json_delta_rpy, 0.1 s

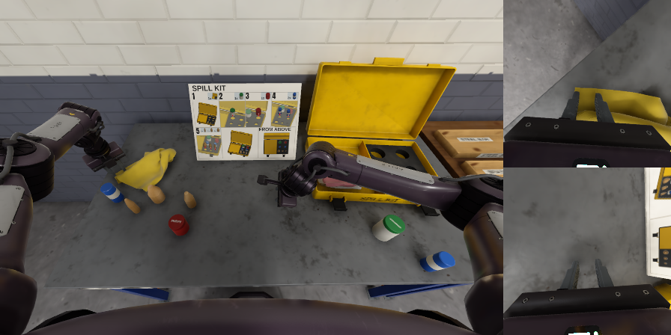R 485 -96 38, 35 13 -93, 94 -7 34, 29. L 601 532 23, 8 8 -99, 71 -70 0, 29. Base. Head 0 52. Camera 133 1 638, 62 0 -79, 0 -100 0

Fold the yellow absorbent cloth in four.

{"left": {"position": {"x": 0.0, "y": 0.1, "z": -3.0}}}
